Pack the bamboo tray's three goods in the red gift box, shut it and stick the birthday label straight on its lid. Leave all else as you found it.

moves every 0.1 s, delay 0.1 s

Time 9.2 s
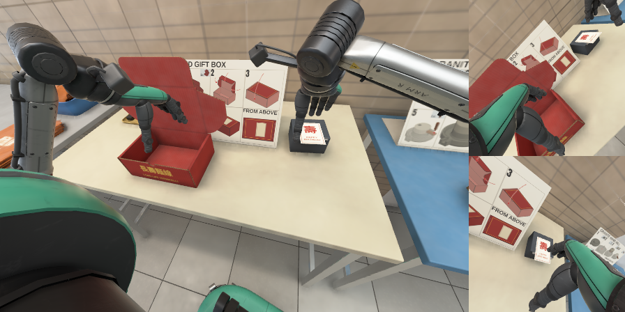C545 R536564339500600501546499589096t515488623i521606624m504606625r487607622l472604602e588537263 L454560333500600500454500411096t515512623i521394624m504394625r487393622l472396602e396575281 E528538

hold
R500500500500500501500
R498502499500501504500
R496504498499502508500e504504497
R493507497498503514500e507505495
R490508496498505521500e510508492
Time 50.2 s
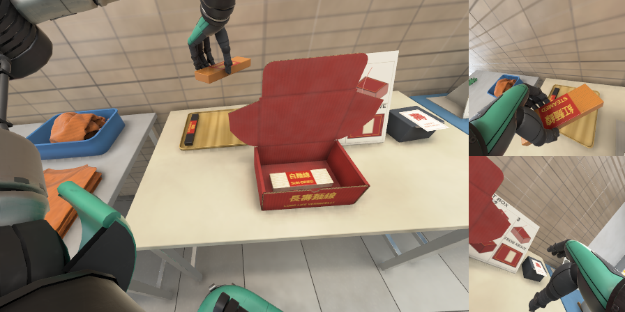C545 R619562313514577562517436575096t515488623i521606624m504606625r487607622l472604602e590594203 L487538376515598515570500429051t515487624i521421625m504421625r487421621l473412610e422502313 E528538

L525464459499520500500e496486490
L526468457499521500500e497487491
L526472455499521500500t499478496e498489492
L527478454499521500500e500491494
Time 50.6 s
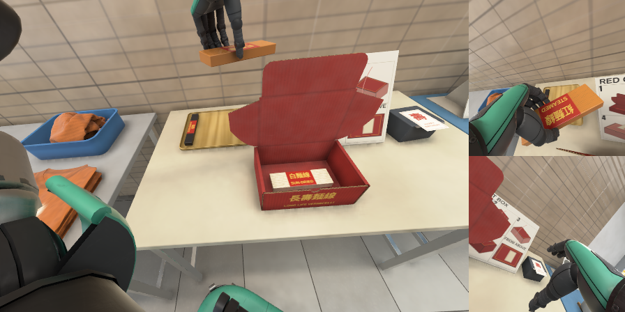C545 R619562313514577562517436575096t515488623i521606624m504606625r487607622l472604602e590594203 L498524359518598510546500411051t515487624i521421625m504421625r487421621l473412610e421497309 E528538

L528486453500520500500e503492496
L531498453500519500500e505493498
L532511455499517500500e508495500
L531526461499514500500e511499504
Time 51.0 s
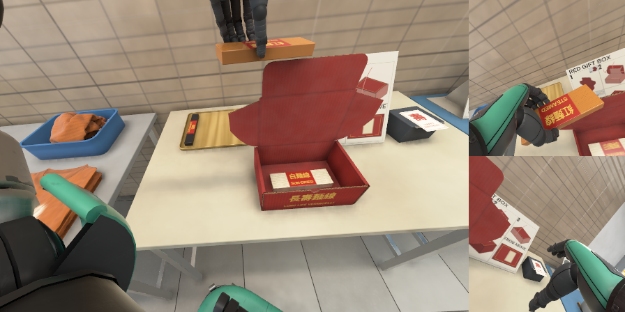C545 R619562313514577562517436575096t515488623i521606624m504606625r487607622l472604602e590594203 L510523340520598505521501402051t514487624i521421625m504421625r487421621l473412610e423494308 E528538

L530537469499511499500e513502507
L527546478499508499500e516505510
L524552485499505500500e519507512
L523554490499503500500e522508513
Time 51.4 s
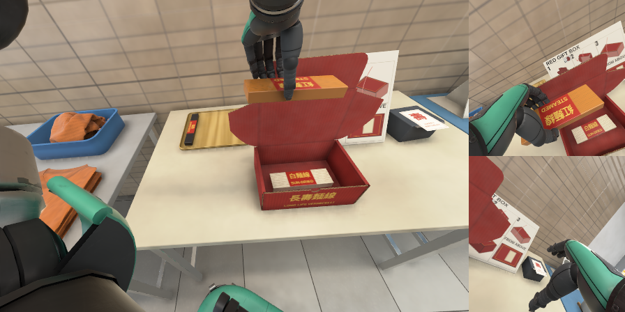C545 R619562313514577562517436575096t515488623i521606624m504606625r487607622l472604602e590594203 L522540330520598502509501400051t514487624i521421625m504421625r487421621l473412610e430495312 E528538

L522555493499502499500e524510513
L521555496e526512513
L520555498500501499500e528515513
L519554500e529516512
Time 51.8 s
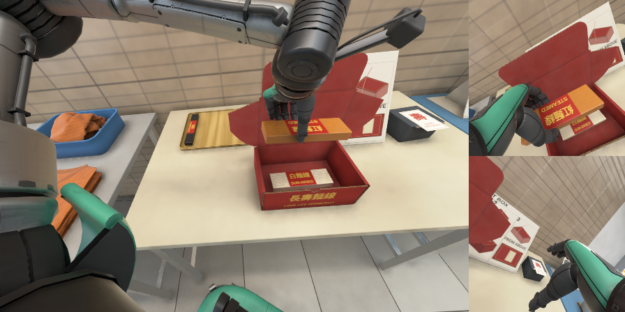C545 R619562313514577562517436575096t515488623i521606624m504606625r487607622l472604602e590594203 L531563328520598501507500400051t514487624i521421625m504421625r487421621l473412610e441500317 E528538

L517551501500501499500e527516510
L513541501
L509528501500501500500
L505514500
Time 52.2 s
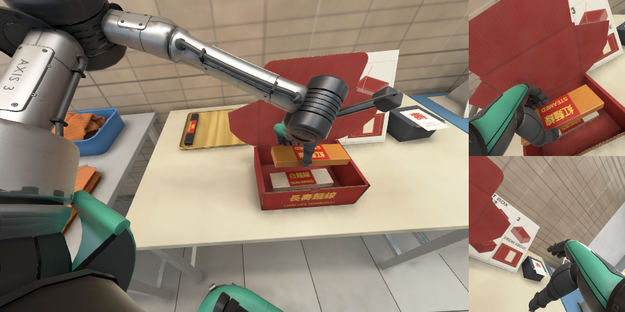C545 R619562313514577562517436575096t515488623i521606624m504606625r487607622l472604602e590594203 L536580328520598501506499400051t514487624i521421625m504421625r487421621l473412610e450506321 E528538

hold
hold
L499499500
L499501501
L500511502
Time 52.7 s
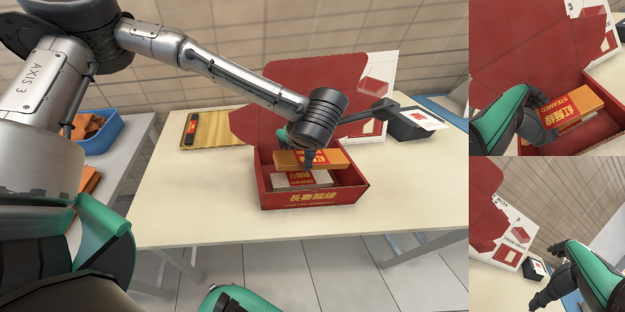C545 R619562313514577562517436575096t515488623i521606624m504606625r487607622l472604602e590594203 L537582328520598501505500400051t514487624i521421625m504421625r487421621l473412610e451506321 E528538

L500523502
L500533502500499499500t501478497i499512498r501502500e508513505
L500536503e510516505
L500533503e510516503
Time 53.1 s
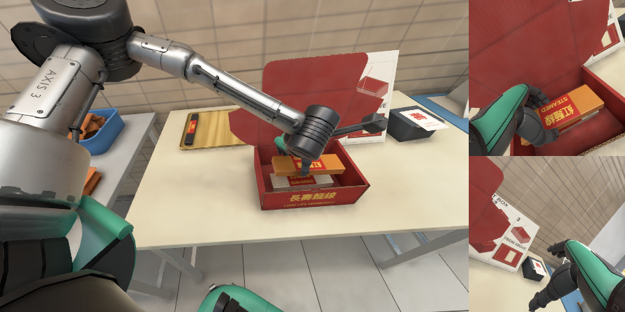C545 R619562313514577562517436575096t515488623i521606624m504606625r487607622l472604602e590594203 L537592329521598501506500400051t514487624i521421625m504421625r488421621l473412610e454512323 E528538

L499529502e507516504
L500520501e506509502
L499515499
L500506500
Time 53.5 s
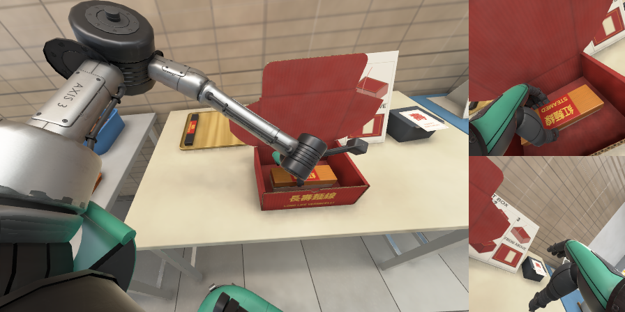C545 R619562313514577562517436575096t515488623i521606624m504606625r487607622l472604602e590594203 L537603330521598501506500400051t514487624i520422625m504421625r488421622l473412610e457517324 E528538

L500502500
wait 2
Lt501488499i500506499m501504499r500501500
L500500500t501500500i500500501m500501500r500501500l500499500
Lt500501500i500499500m500499500r500499500
L500499500t500501500i500499500m500498500r500498500l500498499
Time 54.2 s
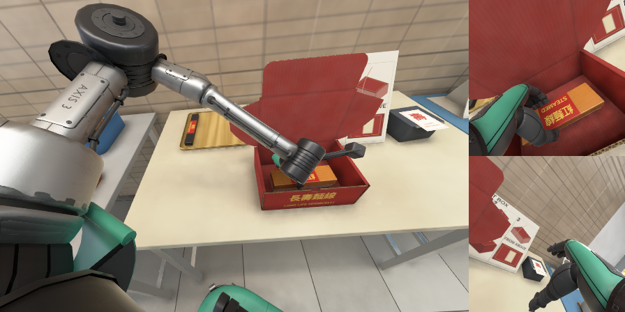C545 R619562313514577562517436575096t515488623i521606624m504606625r487607622l472604602e590594203 L537604330521598501506500400053t515489624i520421626m504421626r488421622l473411609e457517324 E528538

Lt500501500i500498500m500497500r500497500l500498499
L500496499t500502500i500497500m500497500r500496500l500497499
L500485497t500508500i500492500m500492500r500491500l500494498
L500472495t500506500i500492500m500492500l500494498
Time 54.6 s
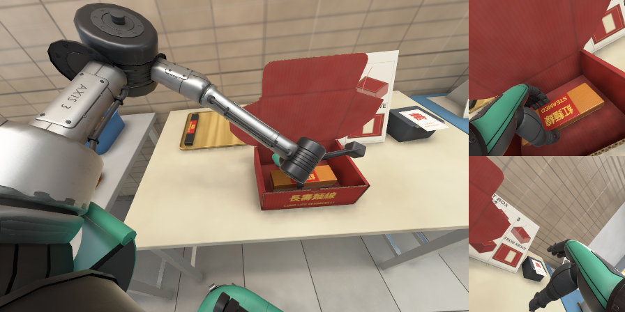C545 R619562313514577562517436575096t515488623i521606624m504606625r487607622l472604602e590594203 L537603330521598501506500400058t515491625i520418626m504417626r488417622l473408608e456516324 E528538

L500460494m500495500e491478494
L498455493500499501500l500499500
L489458494500493501500l500501501
L479467495500486500500l500503501
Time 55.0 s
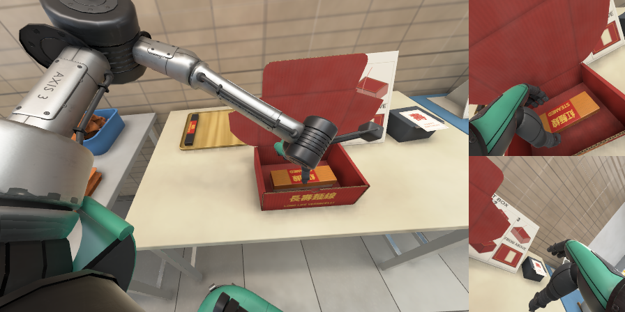C545 R619562313514577563517436575096t515488623i521606624m504606625r487607622l472604602e590594203 L537587327521598502508500400070t515496624i521411626m504411626r488410622l473404607e452508322 E528538

L467478497500482500500t500499500l500504501
L457487499500480500500e476493496
L449495501500480500500l499499500e469497496
L445499503500480500500e464500495
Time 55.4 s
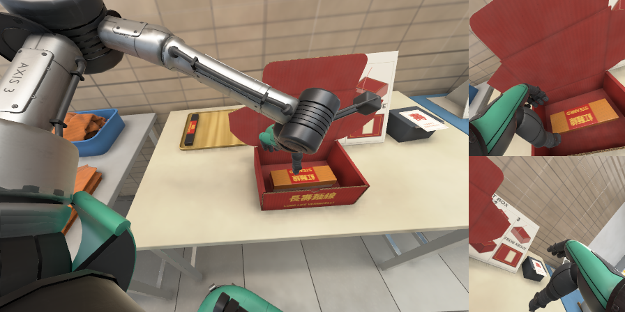C545 R619562313514577562517436575096t515488623i521606624m504606625r487607622l472604602e590594203 L522579326520598507532500405070t515496624i520411626m504411626r488410622l473411609e442505320 E528538

L443503507500481501500
L444505512500480501500
L446508519500480501500
L449508525500480500500e460516490
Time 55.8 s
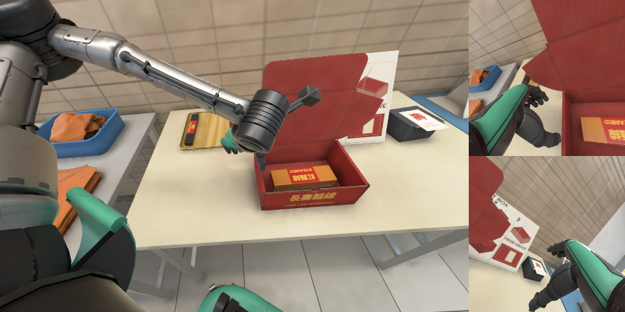C545 R619562313514577563517436575096t515488623i521606624m504606625r487607622l472604602e590594203 L500580330518598512557500418070t515496624i520411626m504411626r488410622l472409608e425509317 E528538

L453508531500480500500e465515489
L457507536500480501500e472513490
L462507541500480501500e481512493
L467505546500481501500e486513496
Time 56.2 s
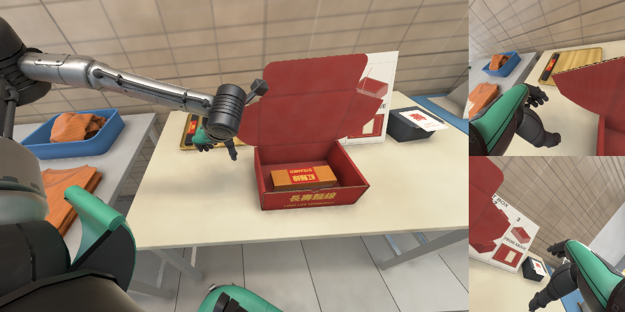C545 R619562313514577562517436575096t515488623i521606624m504606625r487607622l472604602e590594203 L481583343514598516577499436070t515496624i520411626m504411626r488410622l472408608e412514313 E528538

L470505549501481500500e494514500
L472505551501482501500
L474504551501482501500
L475504551500483500500
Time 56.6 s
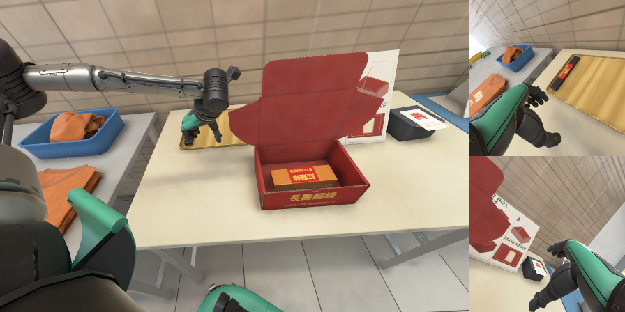C545 R619562313514577563517436575096t515488623i521606624m504606625r487607622l472604602e590594203 L468585363509598518591500458070t515496624i520411626m504411626r488410622l472408608e412518314 E528538

L475505551501484500500
L475505552501484500500
L474505551501485500500
L473506550501486500500
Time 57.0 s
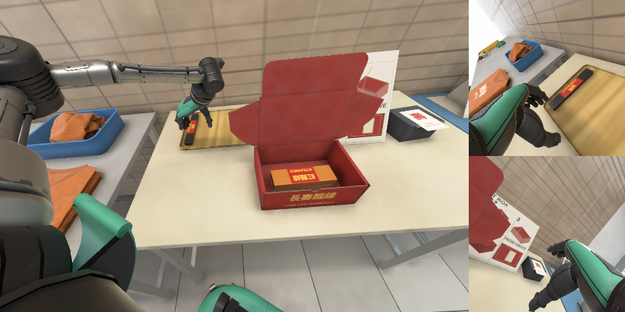C545 R619562313514577562517436575096t515488623i521606624m504606625r487607622l472604602e590594203 L457587383505598519598499480070t515496624i520411626m504411626r488410622l472408608e418520318 E528538

L471507547501487501500
L472506543501488500500
L477505534501491500500
L483503524502495500500
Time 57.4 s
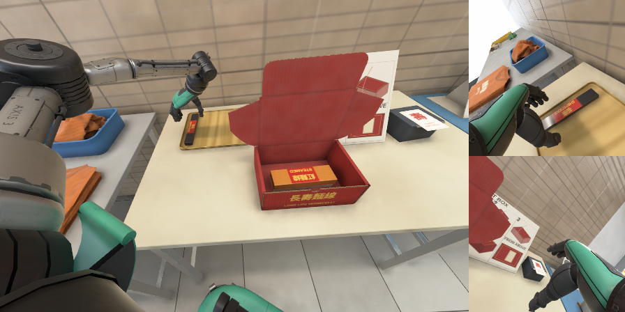C545 R619562313514577562517436575096t515488623i521606624m504606625r487607622l472604602e590594203 L445590401501598520600499498070t515496624i520411626m504411626r488410622l472408608e427524322 E528538

L491502513
hold
hold
hold
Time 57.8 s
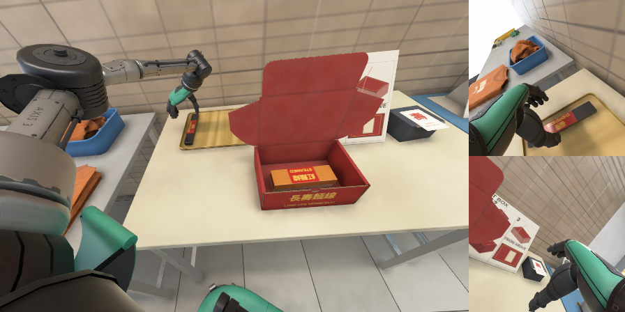C545 R619562313514577562517436575096t515488623i521606624m504606625r487607622l472604602e590594203 L442591406500598521600500501070t515496624i520411626m504411626r488410622l472408608e429525323 E528538

L500506500500499500500t500495500i501504500m500506500r500506500l500505501
L501513501t500489500i501510500m500511500r500511500l500511501
L502517501500499500500t500489500i500511500m500512500r499512500l500512500
L502516501500499500500t500491500i500509500m500505500r500505500l500503500
